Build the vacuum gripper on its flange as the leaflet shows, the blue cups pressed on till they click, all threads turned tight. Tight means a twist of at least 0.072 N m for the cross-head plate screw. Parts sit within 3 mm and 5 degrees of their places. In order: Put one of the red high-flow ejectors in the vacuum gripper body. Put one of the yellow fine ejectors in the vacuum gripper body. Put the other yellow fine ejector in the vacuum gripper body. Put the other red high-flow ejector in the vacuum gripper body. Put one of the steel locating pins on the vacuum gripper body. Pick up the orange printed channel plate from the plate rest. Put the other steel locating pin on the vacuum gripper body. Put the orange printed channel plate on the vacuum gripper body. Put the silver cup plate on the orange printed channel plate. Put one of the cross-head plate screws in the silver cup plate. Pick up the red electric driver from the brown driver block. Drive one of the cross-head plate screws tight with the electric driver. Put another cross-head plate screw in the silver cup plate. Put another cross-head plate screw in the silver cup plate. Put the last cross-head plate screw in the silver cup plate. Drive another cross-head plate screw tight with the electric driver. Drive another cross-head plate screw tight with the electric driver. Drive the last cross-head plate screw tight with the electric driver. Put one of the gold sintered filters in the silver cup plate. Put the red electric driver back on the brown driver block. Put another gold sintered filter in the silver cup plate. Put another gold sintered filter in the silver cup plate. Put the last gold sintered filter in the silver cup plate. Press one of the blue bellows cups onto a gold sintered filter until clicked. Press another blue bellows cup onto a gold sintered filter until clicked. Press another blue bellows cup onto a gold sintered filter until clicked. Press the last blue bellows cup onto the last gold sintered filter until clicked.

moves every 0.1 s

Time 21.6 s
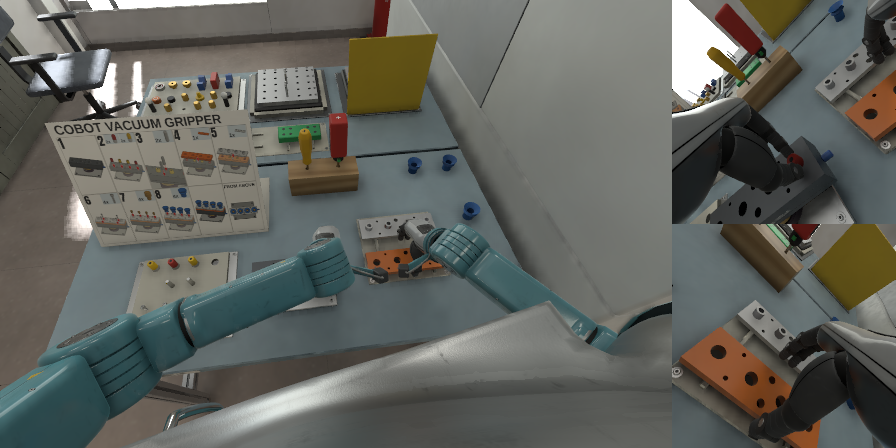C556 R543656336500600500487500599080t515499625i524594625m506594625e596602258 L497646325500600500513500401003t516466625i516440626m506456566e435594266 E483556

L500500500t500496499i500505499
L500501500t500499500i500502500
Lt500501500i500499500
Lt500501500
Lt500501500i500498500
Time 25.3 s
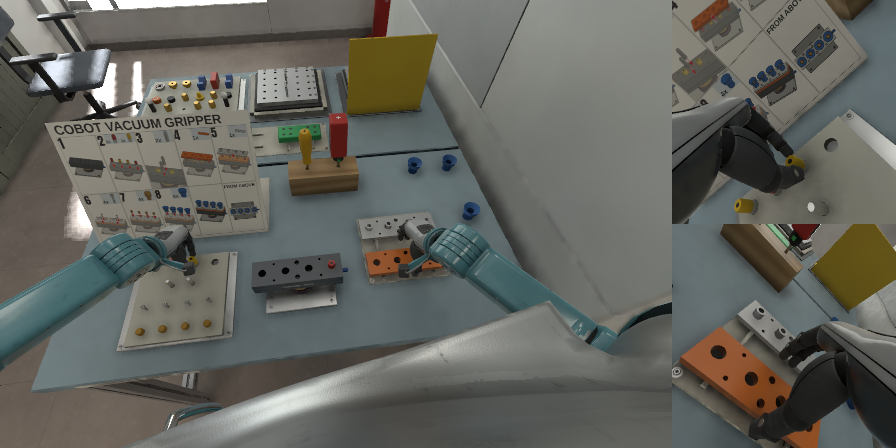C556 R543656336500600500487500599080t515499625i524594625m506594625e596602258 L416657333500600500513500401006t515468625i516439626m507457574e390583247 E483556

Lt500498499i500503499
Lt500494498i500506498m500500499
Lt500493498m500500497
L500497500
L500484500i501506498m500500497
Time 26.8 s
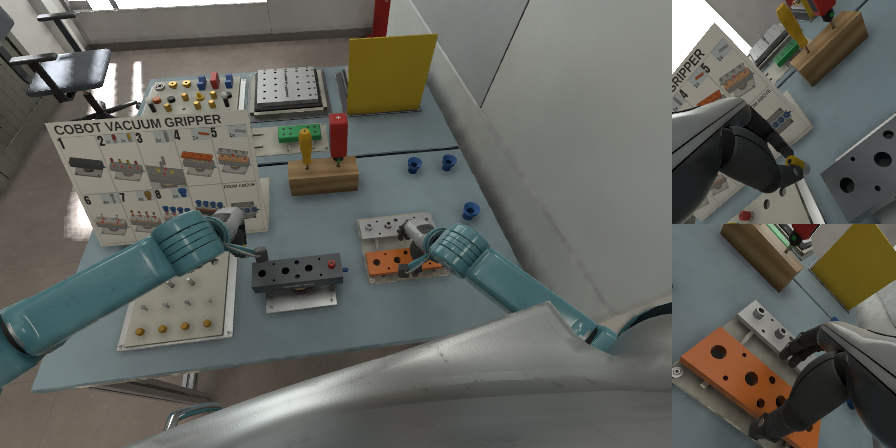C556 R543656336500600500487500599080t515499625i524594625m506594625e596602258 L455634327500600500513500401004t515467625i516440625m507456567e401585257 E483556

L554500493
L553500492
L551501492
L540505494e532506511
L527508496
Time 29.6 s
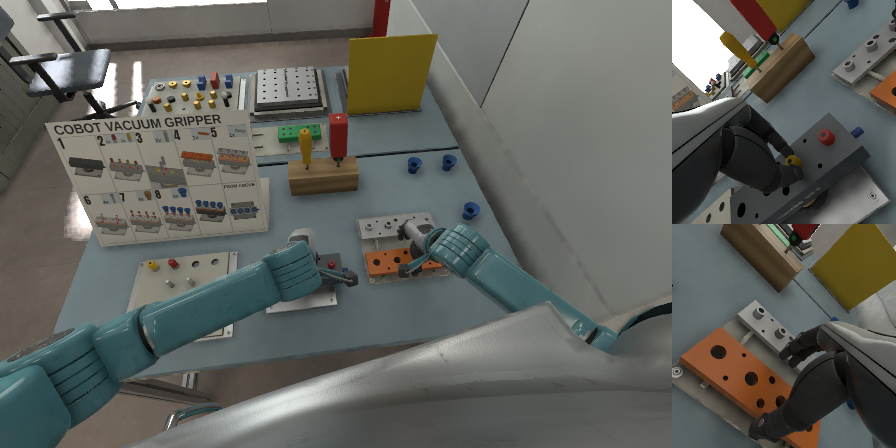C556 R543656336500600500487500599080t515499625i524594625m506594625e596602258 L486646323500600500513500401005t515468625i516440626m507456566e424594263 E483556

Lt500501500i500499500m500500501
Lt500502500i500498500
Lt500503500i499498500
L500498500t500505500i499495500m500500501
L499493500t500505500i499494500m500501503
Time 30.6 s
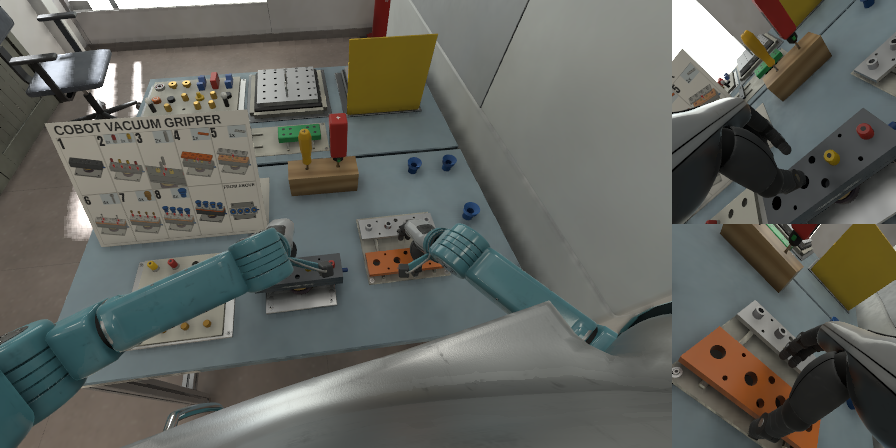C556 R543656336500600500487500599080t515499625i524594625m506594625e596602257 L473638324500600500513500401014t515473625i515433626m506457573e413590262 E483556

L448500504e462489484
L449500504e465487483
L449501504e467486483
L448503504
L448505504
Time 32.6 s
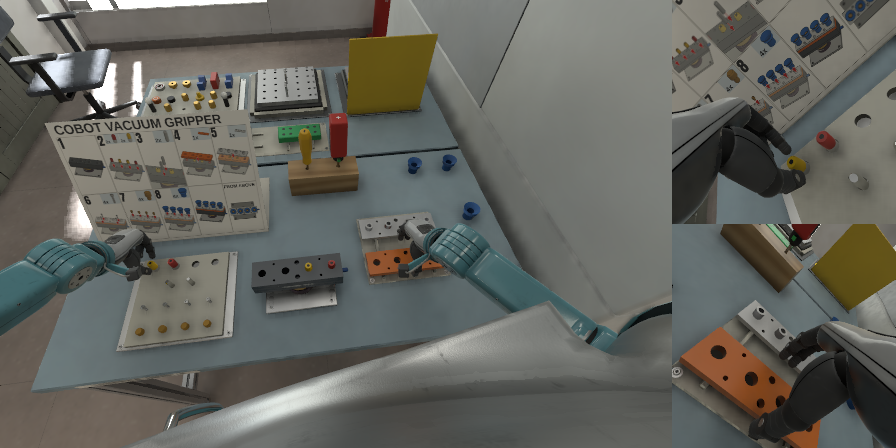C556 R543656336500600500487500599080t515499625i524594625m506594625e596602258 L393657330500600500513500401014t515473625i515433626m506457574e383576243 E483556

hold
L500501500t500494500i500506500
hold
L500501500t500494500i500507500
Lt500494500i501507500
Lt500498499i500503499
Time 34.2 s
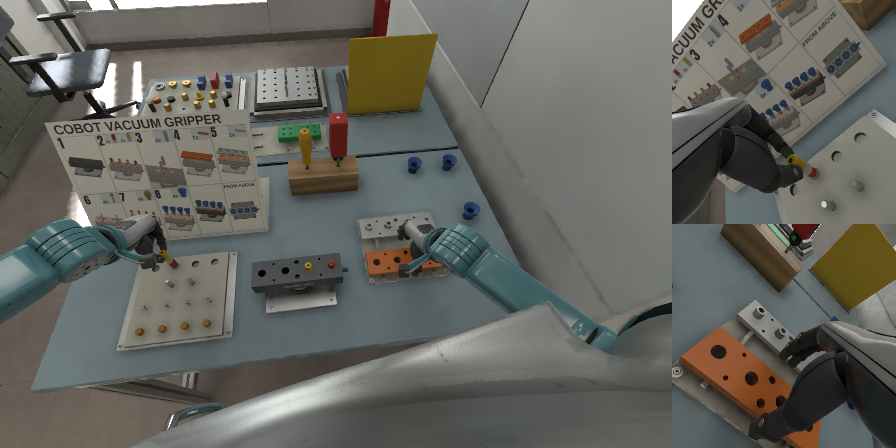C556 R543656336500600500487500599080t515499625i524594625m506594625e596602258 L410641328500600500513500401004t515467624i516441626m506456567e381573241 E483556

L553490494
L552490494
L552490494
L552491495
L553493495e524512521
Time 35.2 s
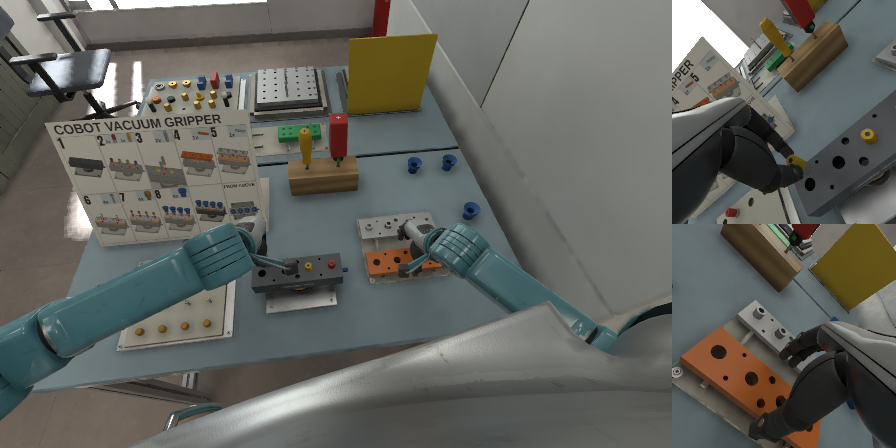C556 R543656336500600500487500599080t515499625i524594625m506594625e596602258 L466634322500600500513500401004t515467624i516441626m506456567e406587260 E483556

L525508497
L513507498
hold
L500500500
hold
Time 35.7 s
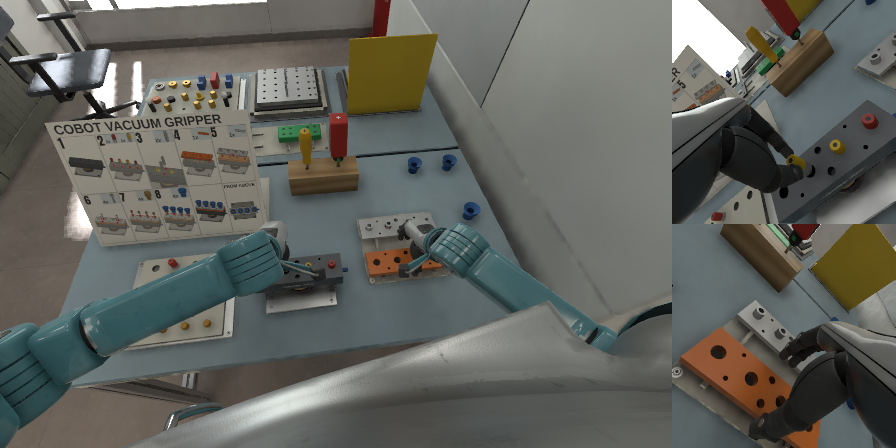C556 R543656336500600500487500599080t515499625i524594625m506594625e596602258 L473637321500600500513500401004t515467624i516441626m506456567e412590261 E483556

hold
L499502501
L498504502
L498504501
L499504501
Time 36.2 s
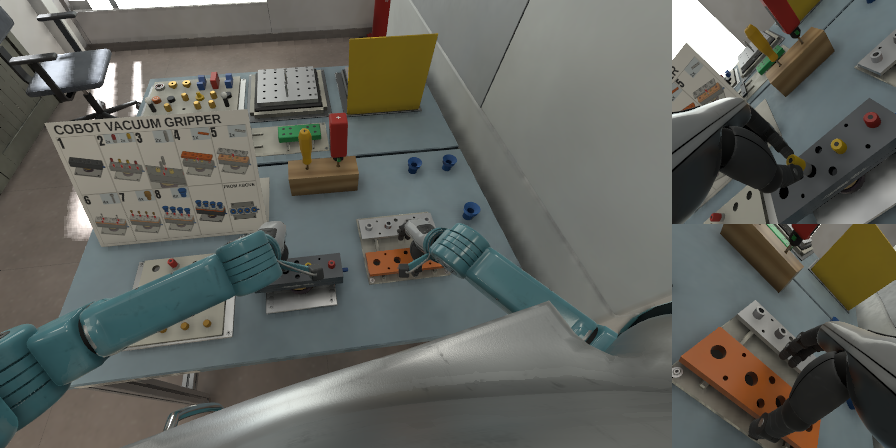C556 R543656336500600500487500599080t515499625i524594625m506594625e596602258 L473638322500600500513500401004t515467624i516441626m506456567e412590261 E483556

L500504500
L501503500
L501504500
L500505500
L500505499
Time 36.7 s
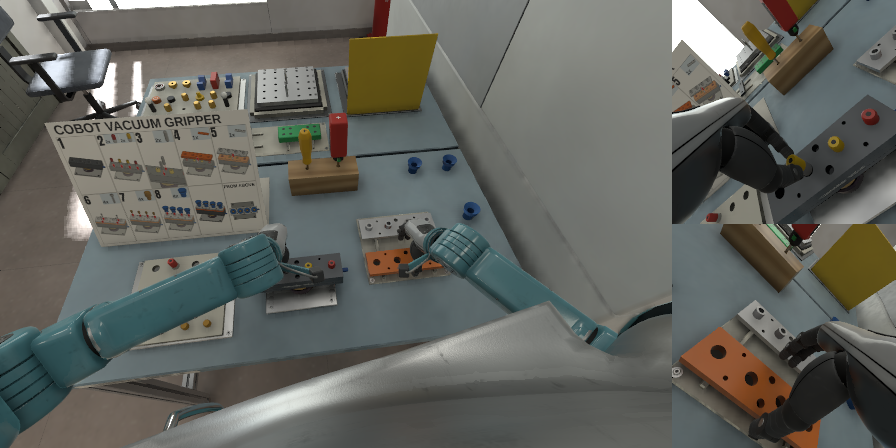C556 R543656336500600500487500599080t515499625i524594625m506594625e596602258 L473640322500600500513500401004t515467624i516441626m506456567e412591260 E483556

L499506499
L500507499
L500507499
L500508500
L500509500
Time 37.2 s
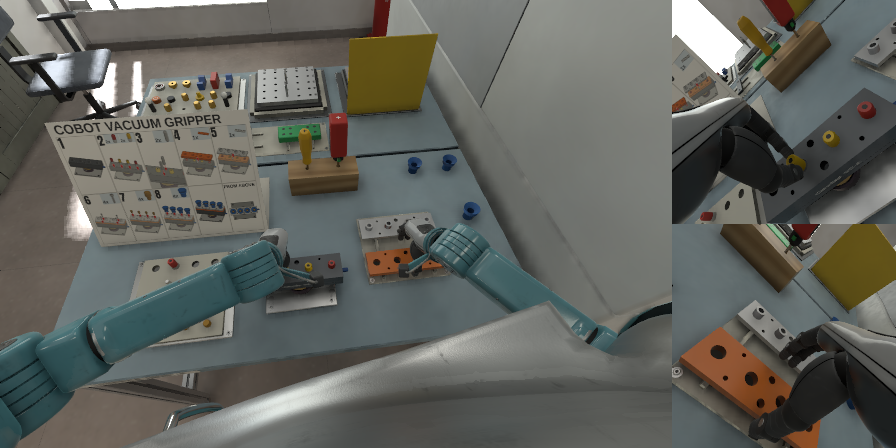C556 R543656336500600500487500599080t515499625i524594625m506594625e596602258 L473644322500600500513500401004t515467624i516441626m506456567e413592259 E483556

L500506500
hold
L500500500
hold
Lt500495499i501505499m500500499
Lt500498500i500502500
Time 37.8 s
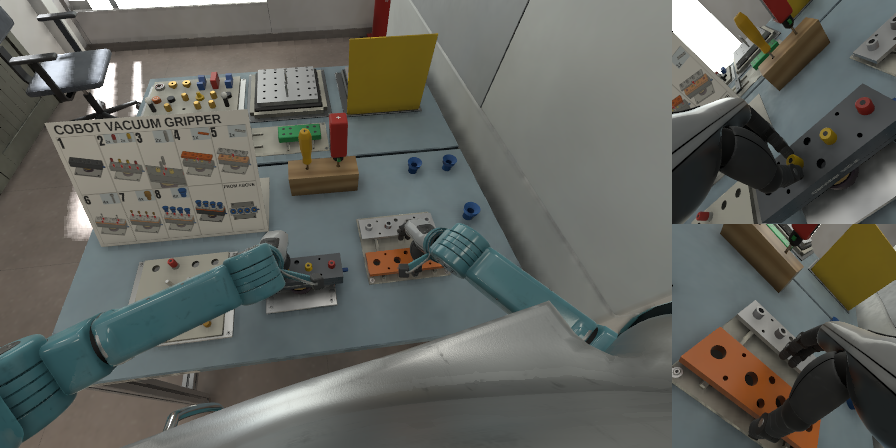C556 R543656336500600500487500599080t515499625i524594625m506594625e596602258 L473645322500600500513500401004t515467625i516440626m506456567e413592259 E483556

L500501500t500501500i500499500m500500501
Lt500501500m500500501
Lt500502500i500498500
Lt500502500i499497500
L500500500t500505500i499493500m500500501
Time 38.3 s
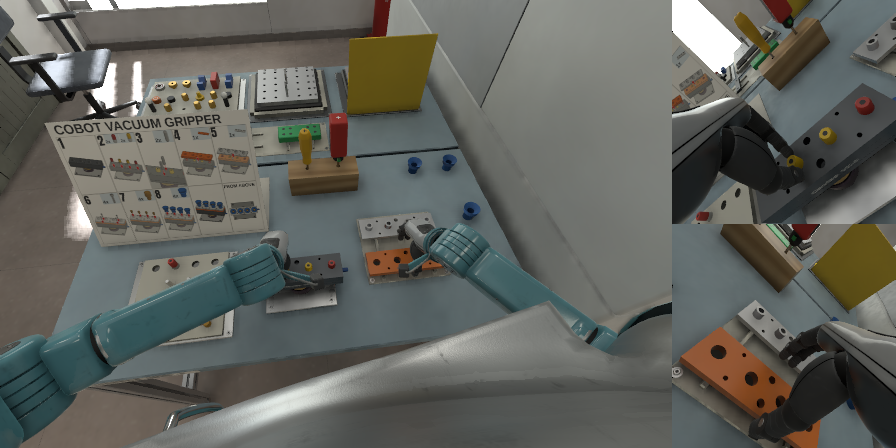C556 R543656336500600500487500599080t515499625i524594625m506594625e596602258 L473646322500600500513500401008t515470625i516439626m507456568e413593259 E483556

L500498500t500503499i499493499m500501503
L499493500i500494499m500501504
L494484501i500499500e492492504
L486479502m500500502e485488504
L471484505i500502500m500500502
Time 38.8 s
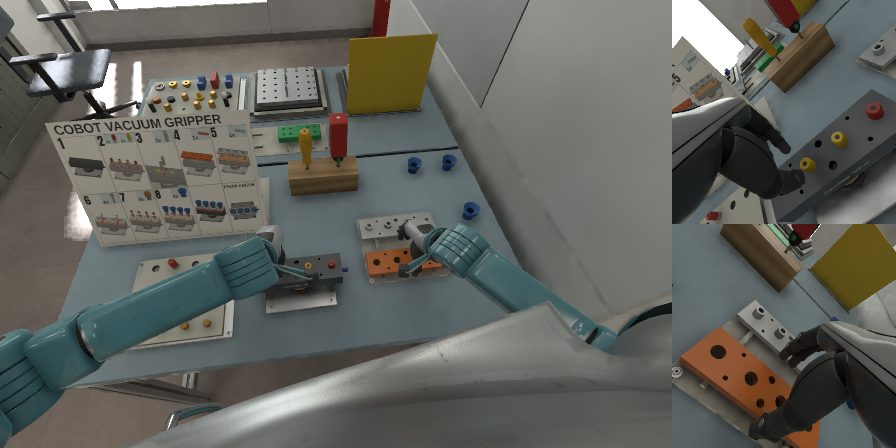C556 R543656336500600500487500599080t515499625i524594625m506594625e596602258 L470640322500600500513500401013t515473624i515432625m507457572e410590260 E483556

L457493507
L450498507i500501500m500499502
L449501507
L450504508e471484484
L450506508e475484485
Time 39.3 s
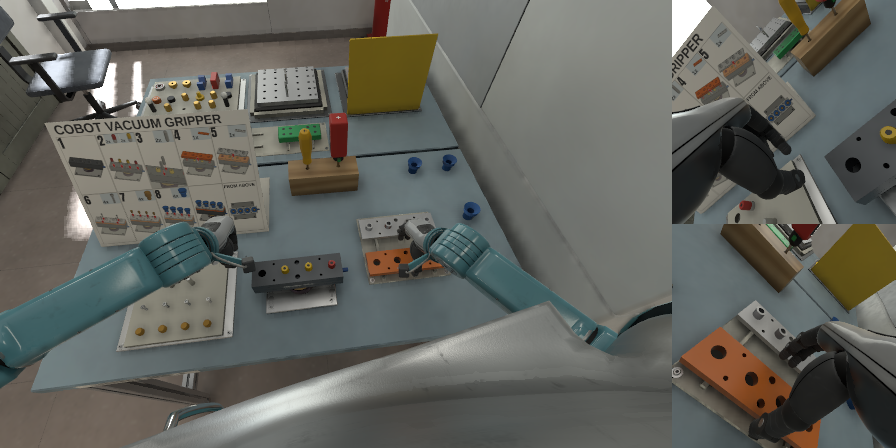C556 R543656336500600500487500599080t515499625i524594625m506594625e596602258 L445639326500600500513500401013t515473624i515433625m507456574e394583252 E483556

L450509507e478486485
L450510508
L451511508
L451511507
L452514507
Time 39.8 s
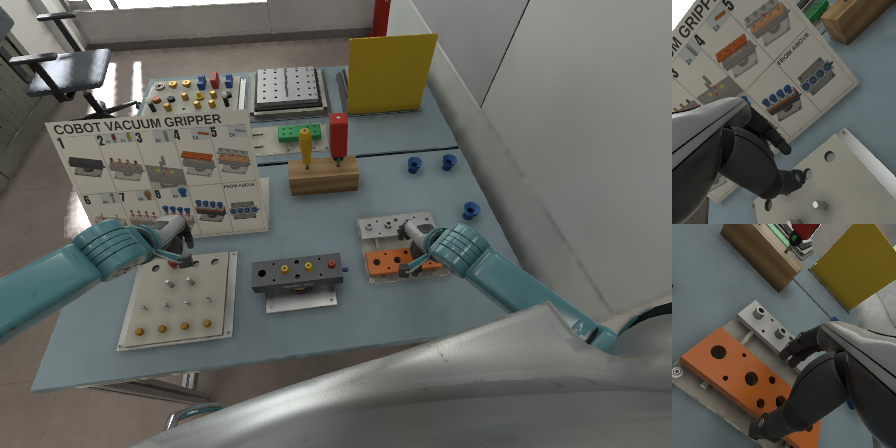C556 R543656336500600500487500599080t515499625i524594625m506594625e596602258 L418644330500600499513499401013t515473624i515433625m507456574e385576245 E483556

L456517506
L469522504
L484525502
L495521501
L498514500
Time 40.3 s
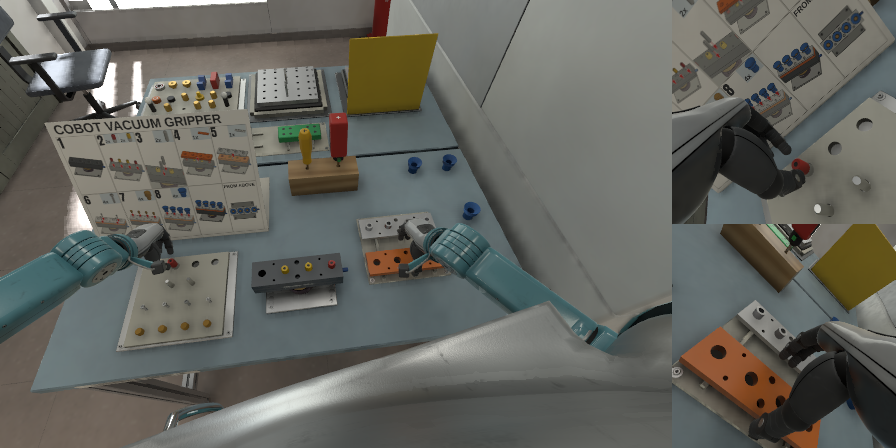C556 R543656336500600500487500599080t515499625i524594625m506594625e596602258 L404655332500600499513499401013t515473624i515433625m507456574e385577244 E483556

L500507500
hold
hold
hold
L500501500t500497501i500505500
L500502500
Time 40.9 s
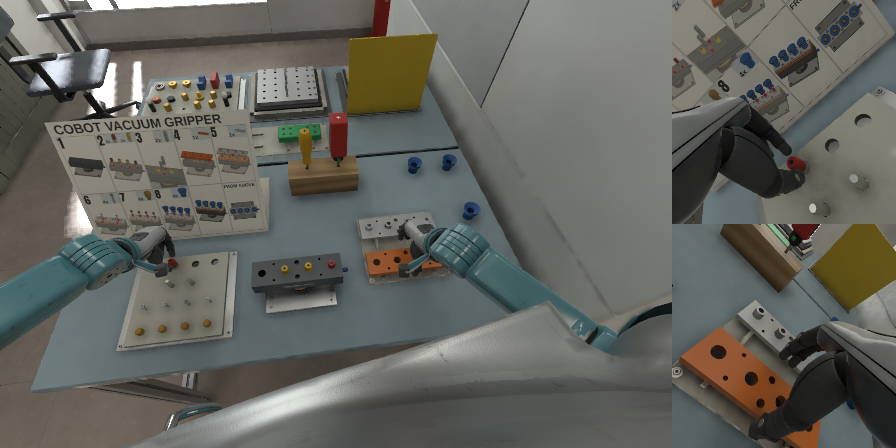C556 R543656336500600500487500599080t515499625i524594625m506594625e596602258 L404657332500600500513500401011t515472624i515436626m507456574e386578245 E483556

Lt500496500i500506500
Lt500494500i501506500
Li501506500
Lt500499499i500502499
Lt501495498i501506498m500500498
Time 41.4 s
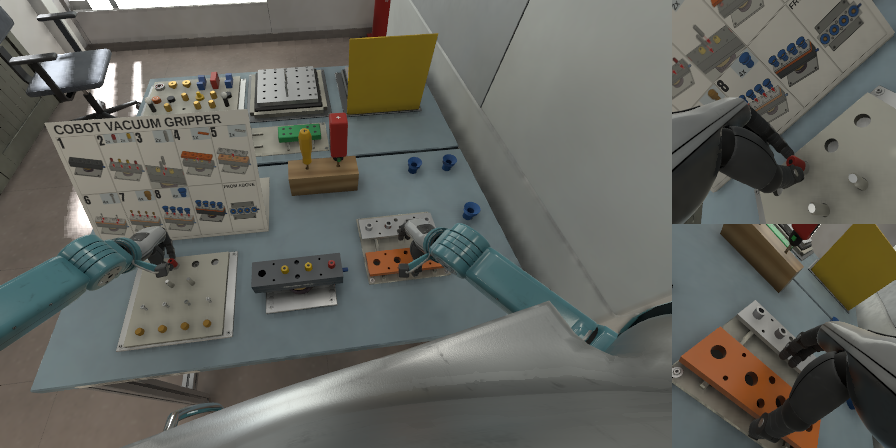C556 R543656336500600500487500599080t515499625i524594625m506594625e596602258 L404657332500600500513500401006t515469625i516441626m507456574e386579245 E483556

L500498499m500500497
L501485499t501494498m500500497e493490499
L503471499m500500497
L516466497t500494499m500500497
L531468494500501500500m500500497
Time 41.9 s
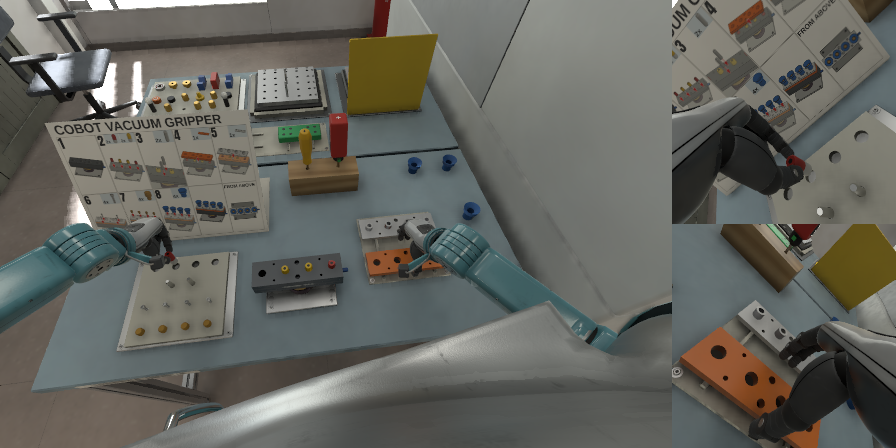C556 R543656336500600500487500599080t515499625i524594625m506594625e596602258 L409646331500600500513500401005t515468624i516441626m507456569e383575244 E483556

L542475492
L548483490500500500500i501506498m500500497
L551487489
L551488490e514510514
L551488490e516510517
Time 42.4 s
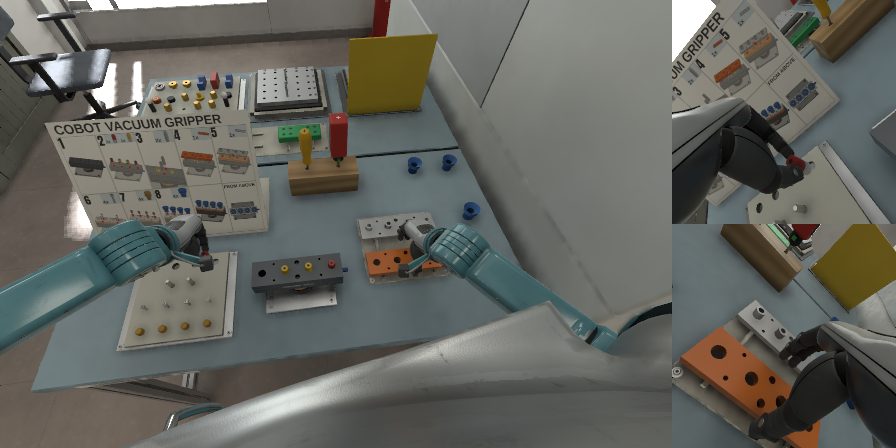C556 R543656336500600500487500599080t515499625i524594625m506594625e596602258 L435637325500600500512500401005t515468625i516441626m507456566e387578247 E483556

L552490490e520512517
L552493489e525515517
L549497489e527515517
L538504492
L525508495
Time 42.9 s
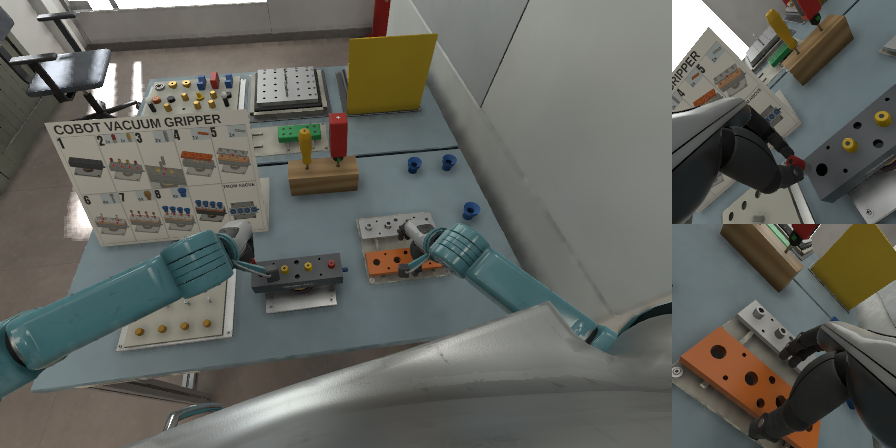C556 R543656336500600500487500599080t515499625i524594625m506594625e596602258 L459636320500600500512500401005t515468625i516441626m507456566e399585255 E483556

L512507497
L504503499
hold
hold
L499504501
L499507501
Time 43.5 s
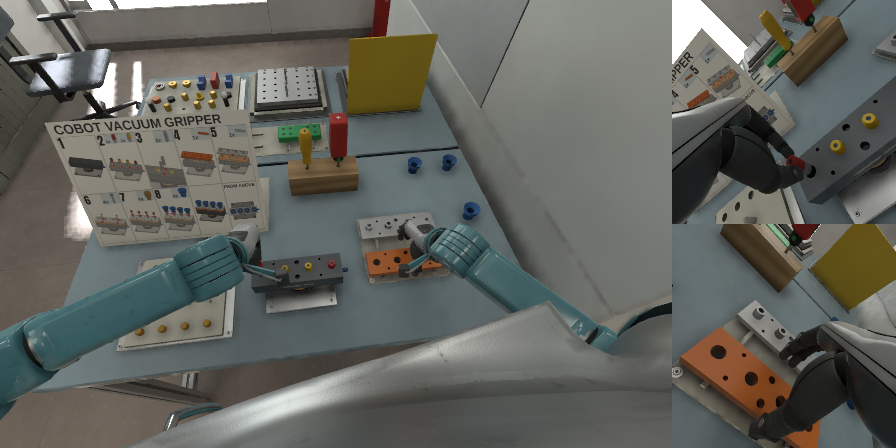C556 R543656336500600500487500599080t515499625i524594625m506594625e596602258 L461637320500600500512500401005t515468625i516441626m507456566e401587256 E483556

L499507500
L500504500t501494498
L500504500
L500505500
L500506500
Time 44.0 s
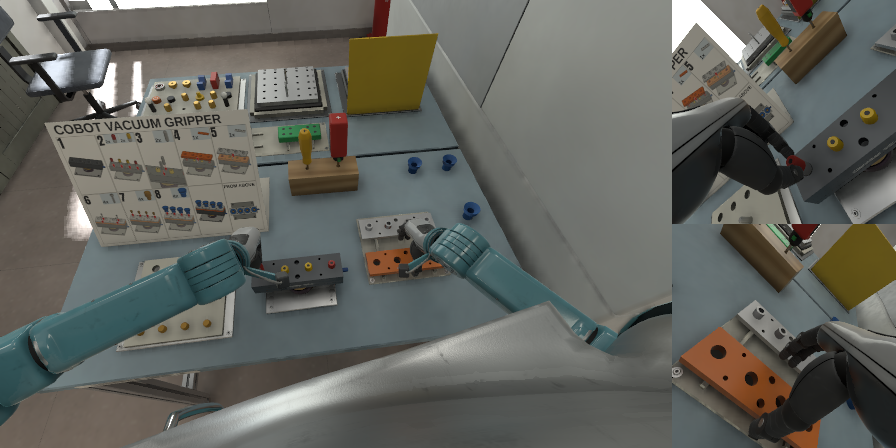C556 R543656336500600500487500599080t515499625i524594625m506594625e596602258 L460640320500600500512500401005t515468624i516441625m507456566e402588255 E483556

L500506500
L500506500
L500507500
L500508500
L500508500
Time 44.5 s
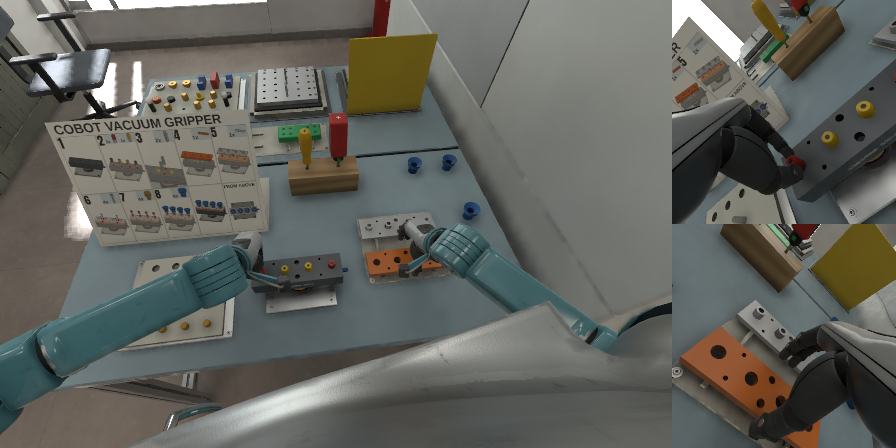C556 R543656336500600500487500599080t515499625i524594625m506594625e596602258 L460644320500600500512500401005t515468624i516441625m507456566e403589254 E483556

L500506500
hold
hold
hold
Lt501497499i500503499
L500501500t500501500i500501500
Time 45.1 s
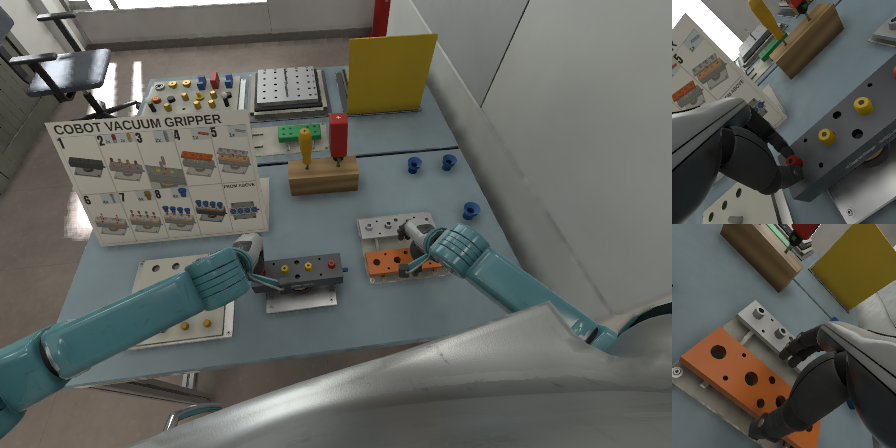C556 R543656336500600500487500599080t515499625i524594625m506594625e596602258 L460646320500600500512500401005t515468624i516441626m507456566e403590254 E483556

Li500499500
Lt500501500i500498500
Lt500502500i500497500
L500500500t500503500i500496500
L500497500t500504500i499493500m500500502
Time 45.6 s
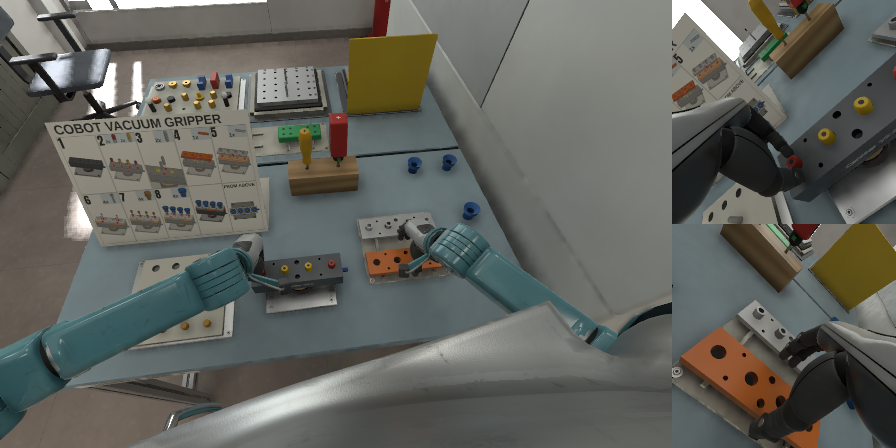C556 R543656336500600500487500599080t515499625i524594625m506594625e596602258 L460646320500600500512500401009t515471624i516439625m507456566e403590254 E483556

L499493500t500502500i499493500m500501505
L494485501i499497500m500501505
L487479501t500499500m499500505e486488501
L473485501m499500502e478484494
L459495500m500500502e472484485
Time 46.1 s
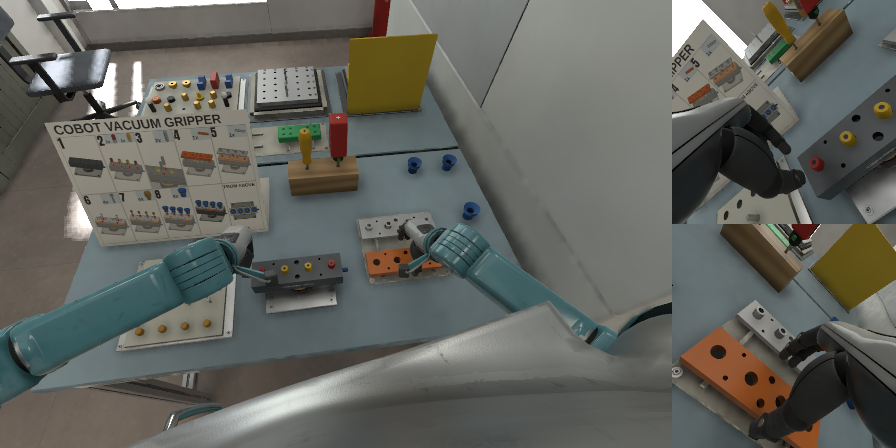C556 R543656336500600500487500599080t515499625i524594625m506594625e596602257 L454639320500600500512500401013t515473624i515433625m506457572e397585253 E483556

L453504500m500500502e472485480
L452509501e475487479
L452513501e479488480
L454516500e483489481
L457520501e487492484
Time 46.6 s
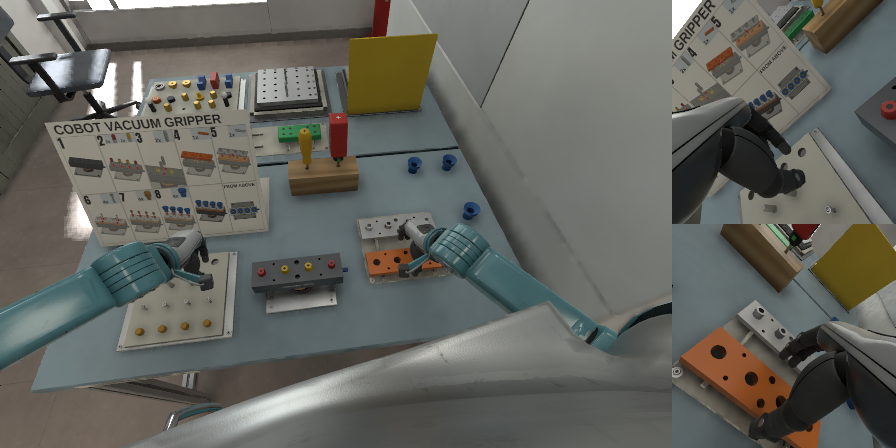C556 R543656336500600500487500599080t515499625i524594625m506594625e596602258 L429644321500600500512500401013t515473624i515433625m506457574e385578242 E483556

L461523500e492495488
L474525500
L487525500
L496520500
L499513500
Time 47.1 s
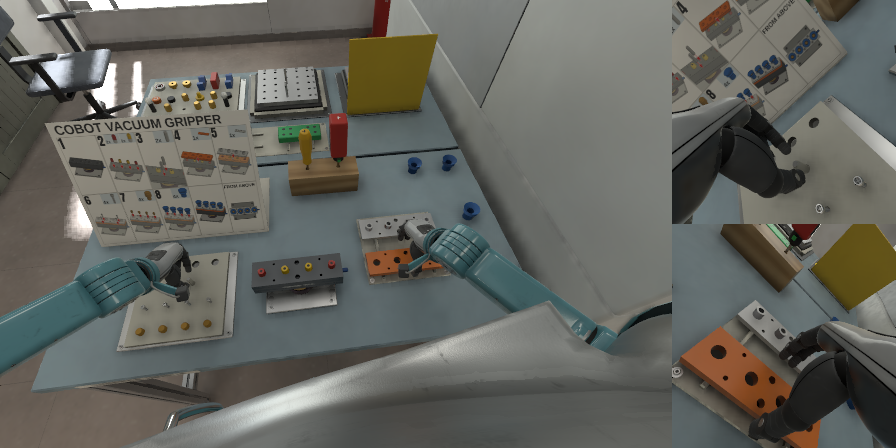C556 R543656336500600500487500599080t515499625i524594625m506594625e596602258 L417656321500600500512500401013t515473624i515433625m506457574e384579239 E483556

L500506500
L500502500
hold
hold
L500501500t500495500i500505500
L500502500
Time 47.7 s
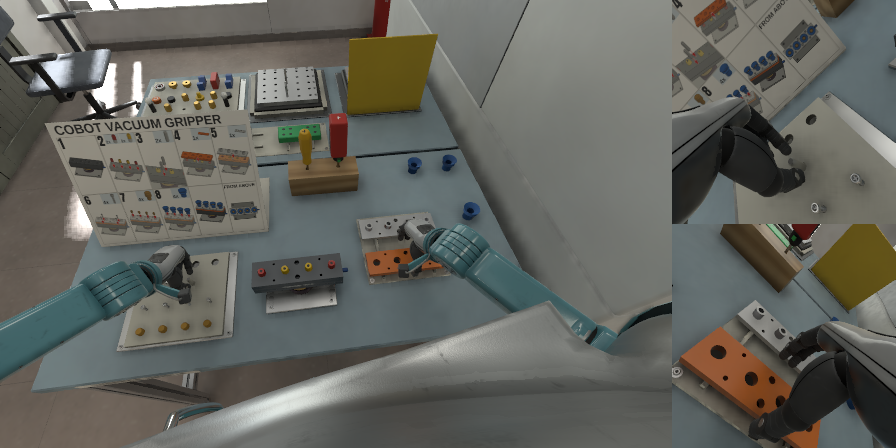C556 R543656336500600500487500599080t515499625i524594625m506594625e596602258 L417658321500600500512500401009t515470624i515435626m506457574e385580239 E483556

Lt500495500i500506500
Lt500496500i501506500
Lt500496500i501506500
Lt500496500i501506500
Lt500495500i501506500
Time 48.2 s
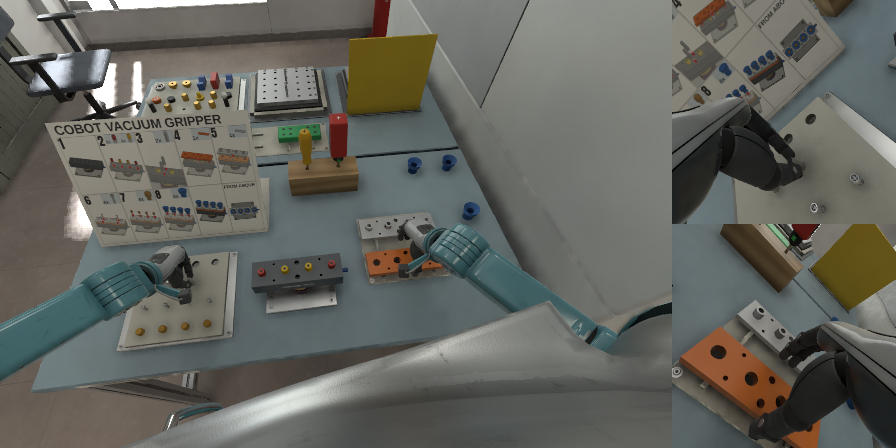C556 R543656336500600500487500599080t515499625i524594625m506594625e596602258 L417658321500600500512500401000t515465625i516443626m506457574e385581239 E483556

L500498500t500497499i500504499m500500499
L500486500t501495498i501505497m500500497
L503473500
L512465501t500492498i501508498m500500497
L524463502i501507499m500500497
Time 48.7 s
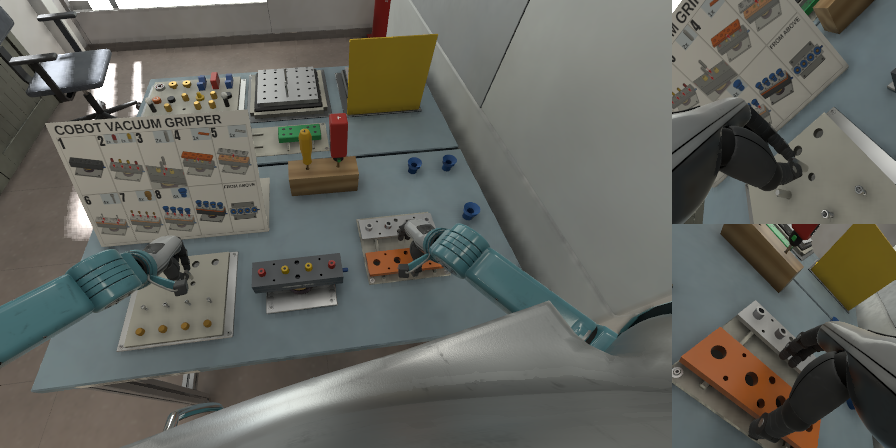C556 R543656336500600500487500599080t515499625i524594625m506594625e596602258 L421647321500600500512500401000t515464624i516444626m506457571e383577239 E483556

L535468504m500500497e505498516
L543476504t501494499i501506498e512504522
L546481505e517508525
L547483505e522510526
L548487505e526511526
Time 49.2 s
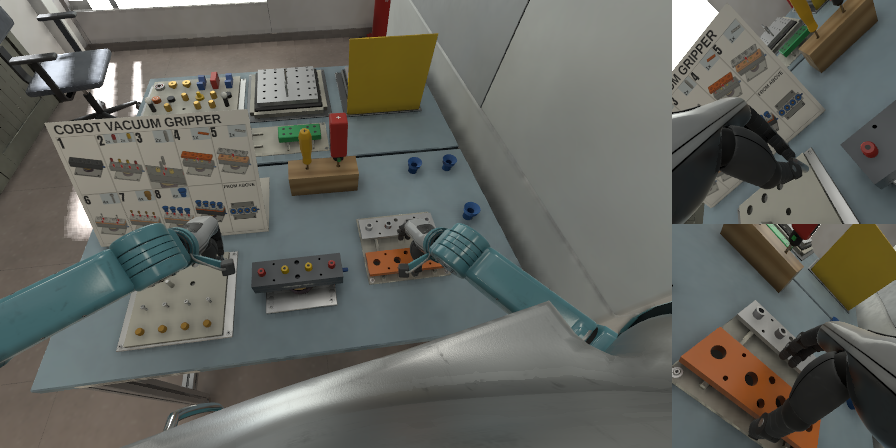C556 R543656336500600500487500599080t515499625i524594625m506594625e596602258 L444635323500600500512500401000t515464625i516444626m506457568e389579250 E483556

L549492504e530512526
L550497504e534513526
L550499505e537512524
L549499505e538510522
L546501504e538508519
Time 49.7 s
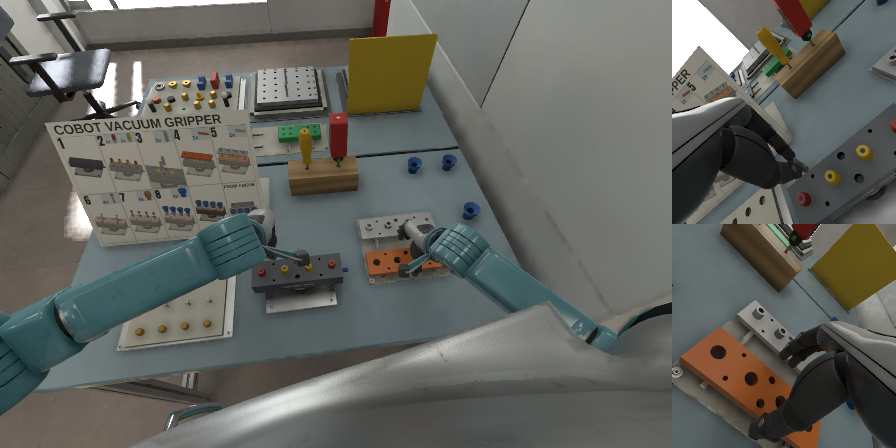C556 R543656336500600500487500599080t515499625i524594625m506594625e596602258 L470633326500600500512500401000t515464625i516444626m506457568e408586263 E483556

L535506503e530507512
L522510502e520506506
L510508501
L503503500
hold
hold
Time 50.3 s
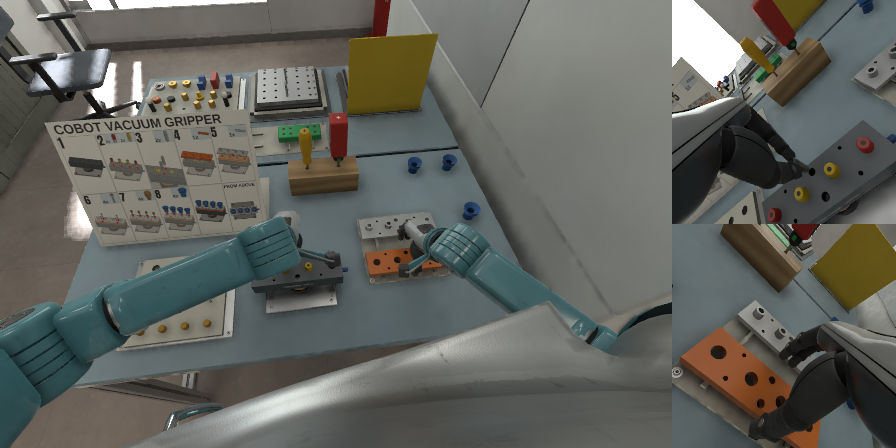C556 R543656336500600500487500599080t515499625i524594625m506594625e596602258 L479636327500600500512500401000t515464625i516444626m506457568e417588267 E483556

L500506500
L500512501
L500511501t502493498
L500505500
L500503500
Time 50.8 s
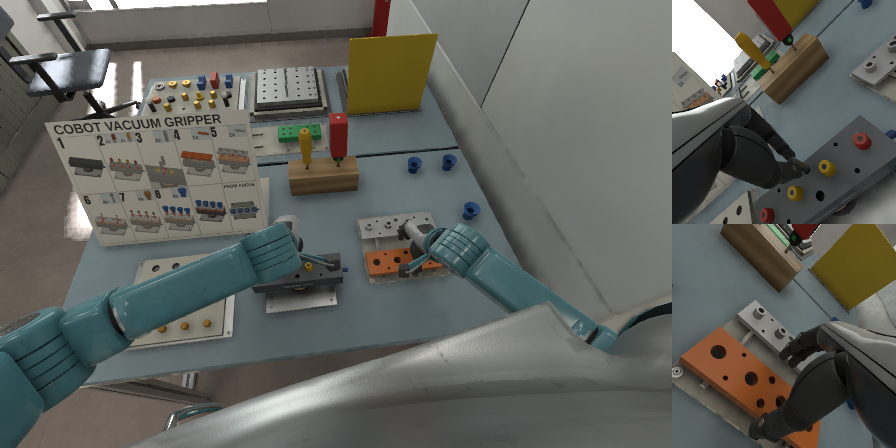C556 R543656336500600500487500599080t515499625i524594625m506594625e596602258 L479640327500600500512500401000t515464625i516444626m506457568e418589266 E483556

L499504500
L499507500
L499508499
L500505499
hold
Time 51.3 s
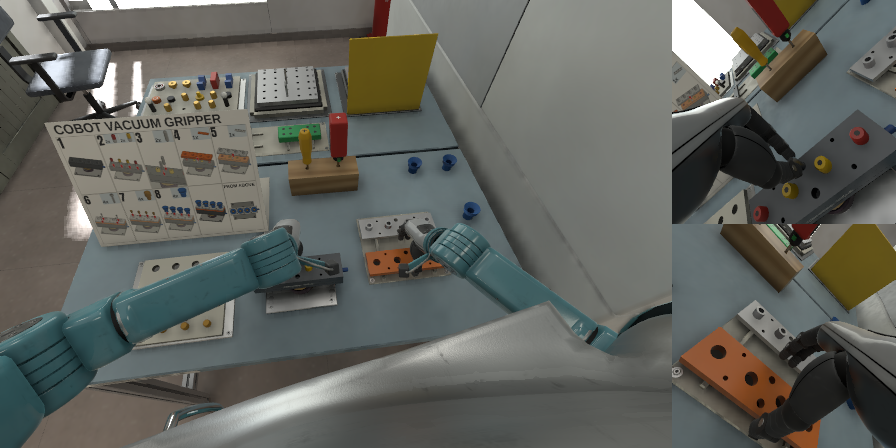C556 R543656336500600500487500599080t515499625i524594625m506594625e596602258 L478643327500600500512500401000t515464625i516444626m506457568e418590265 E483556

hold
R500506499501499500500t500501500i500497500m500497500 Lt501495499i500505499
R500511499t500504500i500495500m500495500 L500501500t500498500i500502500
R501513499i500495500m500495500 Lt500501500i501500500
R501511500t500503500i500495500m500495500 Lt500501500i500499500
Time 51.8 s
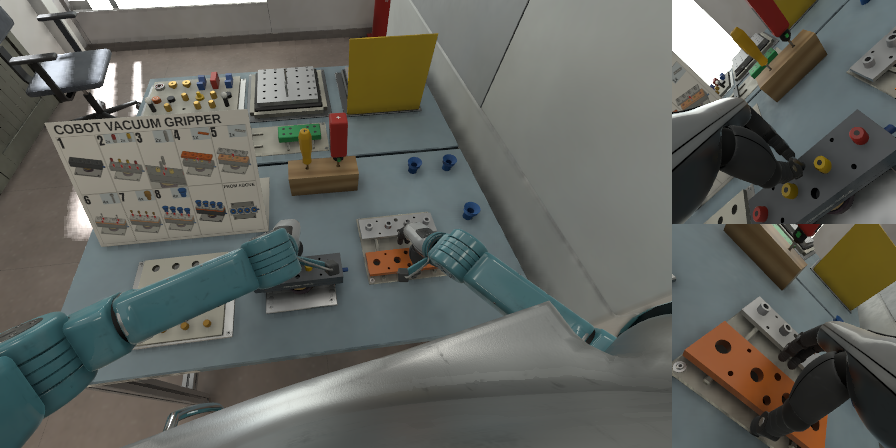C556 R543660336500600501487499599072t515502625i524589625m506590625e595602257 L478643327500600500512500401000t515465625i516443627m506457568e418590265 E483556

R500509500t500503500i500495500m500495500 Lt500502499i500498499
R499507501t500503500i500495500m500495500 L500500500t500502499i499497499
Rt500503500i500495500m500495500 L500497500t500505500i499494500m500500501
R500501500t500503500i500495500m500495500 L499493500t500504500i499494500m500500502
Rt500503500i500495500m500495500 L493484500i499497500m500501503
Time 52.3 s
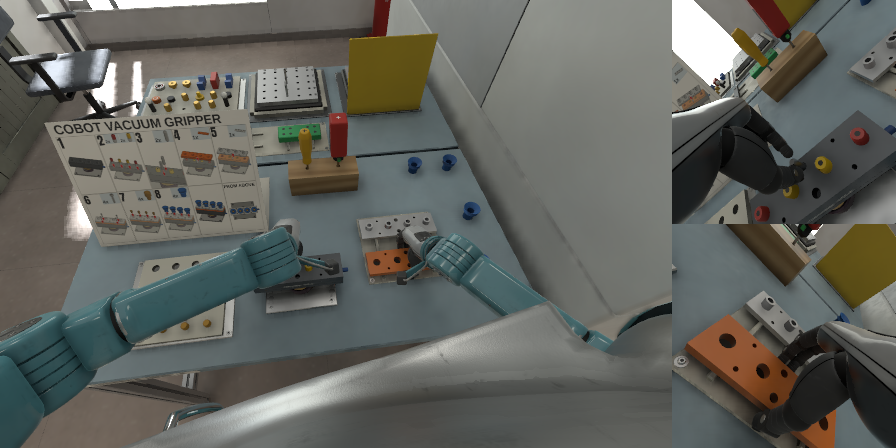C556 R543663336500600501487499599061t515506625i524582625m506582625e594603256 L478642327500600500512500401008t515470625i515437626m506457569e418590265 E483556

Rt500503500i500495500m500495500 L484478498i500499500m500501503
Rt500504500i500501500m500495500 L468484497m500500502e470489493
Rt500499500i500499500m500499500 L454493495m500499502e461488485
Rt500516499i499492499m500493498 L447499495e459488478
Rt502532494i498484497m500486495 L446501494m500499502e461487475
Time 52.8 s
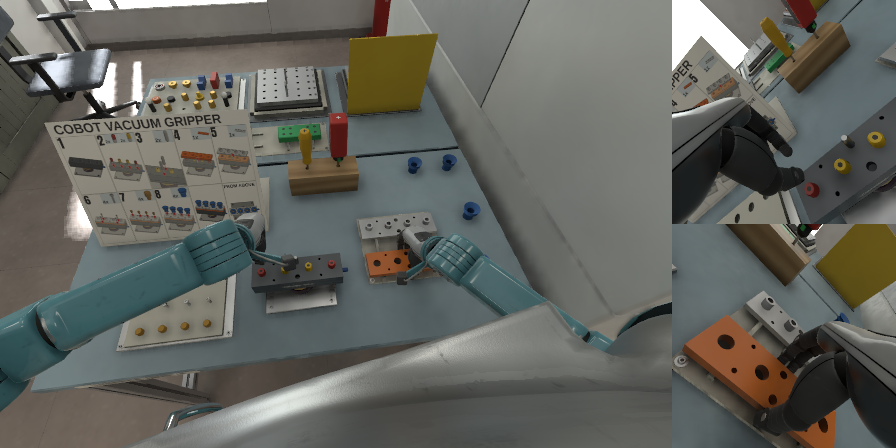C556 R544663336500600501487499599054t515509625i524578625m506578625e594602256 L460635325500600500512500401009t515470624i515436626m506457573e402585259 E483556

Rt503544488i498479495m500480493 L447504494e464486474
R500499500t503542489 L447507495500499500500t500499500e468486473
R500496500t503543488i498476495m499477493 L448511495e472487473
R500491500 L449514494e476487474
R498481500 L449515495
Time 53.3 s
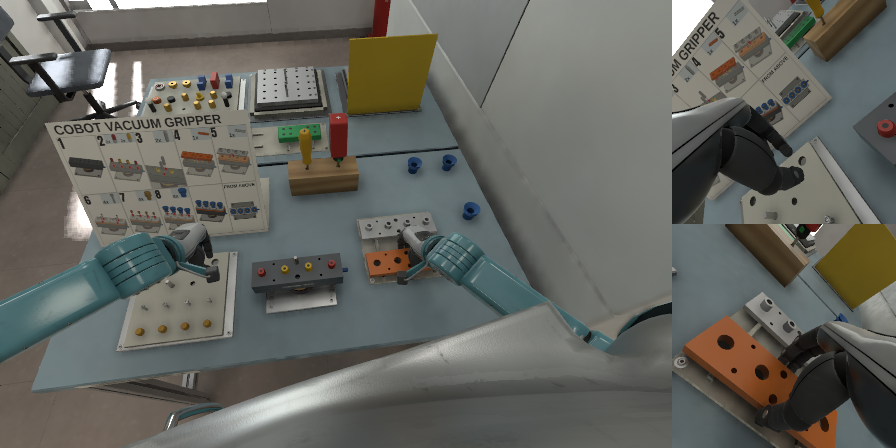C556 R543661336500600501487499599051t515511625i524577625m506577625e595602256 L432640322500600500513500401008t515469624i515436626m506456574e385578245 E483556

R496470499 L449516495
R491460498t504544487 L450519495
R487456497 L454521495
R487460497 L466525497
R490469498499500500500e498501512 L481527498
